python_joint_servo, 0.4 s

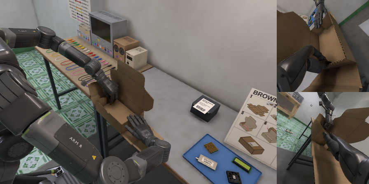R joints 25 48 -45 64 137 -63 -109, 424 -257 796, 14 50 -86, 23 82 52, 30, tips 55 104 75, 24 146 94, 5 152 104, -17 145 97, -40 123 85. L joints 73 25 -104 87 67 -31 -7, 476 7 840, 18 4 -98, -26 97 0, 0, tips 15 -39 124, 23 -50 125, 8 -50 125, -10 -43 56, -22 -42 51. Torso joints 364. Base. Camera -13 -678 1555, 57 55 -61, 72 -69 6
right.servo_j([0.433, 0.846, -0.779, 1.108, 2.397, -1.101, -1.896])
right.gripper.move(0.030)
right.move_thumb(0.055, 0.104, 0.075)
right.move_index(0.024, 0.146, 0.094)
right.move_middle(0.005, 0.152, 0.104)
right.move_ring(-0.017, 0.145, 0.097)
right.move_little(-0.040, 0.123, 0.085)
left.servo_j([1.271, 0.439, -1.811, 1.521, 1.173, -0.539, -0.122])
left.gripper.move(0.000)
left.move_thumb(0.015, -0.039, 0.124)
left.move_index(0.023, -0.050, 0.125)
left.move_middle(0.008, -0.050, 0.125)
left.move_ring(-0.010, -0.043, 0.056)
left.move_little(-0.022, -0.042, 0.051)
torso.move(0.364)
base.move(0.000, 0.000, 0.000)

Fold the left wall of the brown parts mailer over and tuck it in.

right.servo_j([0.466, 0.812, -0.804, 1.067, 2.357, -1.128, -1.904])
right.gripper.move(0.016)
right.move_thumb(0.056, 0.104, 0.075)
right.move_index(0.029, 0.136, 0.105)
right.move_middle(0.004, 0.153, 0.103)
right.move_ring(-0.019, 0.144, 0.098)
left.servo_j([1.266, 0.433, -1.817, 1.509, 1.192, -0.538, -0.137])
left.move_thumb(0.023, -0.076, 0.102)
left.move_index(0.015, -0.024, 0.109)
left.move_middle(0.005, -0.039, 0.119)
